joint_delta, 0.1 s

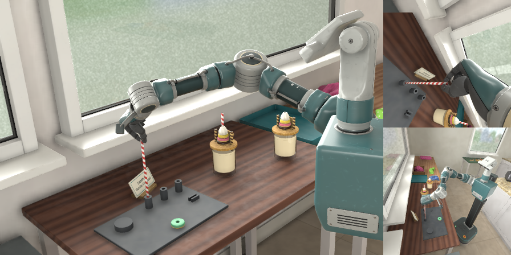R joints 112 18 -111 72 66 -89 58, 686 -134 257, -8 -46 -88, 96 -26 5, 0, tips 15 36 125, 16 56 125, 6 43 72, -10 40 64, -21 39 58. Torso joints 661. Base. Camera -36 1010 816, 40 -84 -37, -91 -41 -6

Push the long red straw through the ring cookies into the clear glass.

R513496501490511496486500t500501500i500498500m500500500r500500500l501500500
